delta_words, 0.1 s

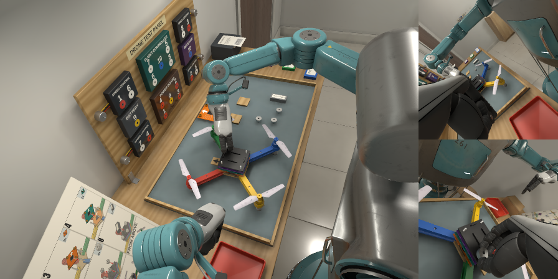R -22 678 567, 0 100 0, -1 0 -100, 13, tips 13 33 124, 24 62 125, 6 59 125. L -56 595 238, 0 100 0, -40 0 -92, 0, tips 21 -44 80, 17 -47 124, 6 -43 74. Base. Camera 778, -8 75 66, 99 11 0

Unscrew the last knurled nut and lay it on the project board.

R left 1 down 1 away 1 ccw 30 close 13t500509497i499493498m500495498 L right 0 tipaway 0t501500499i499499501m500500500
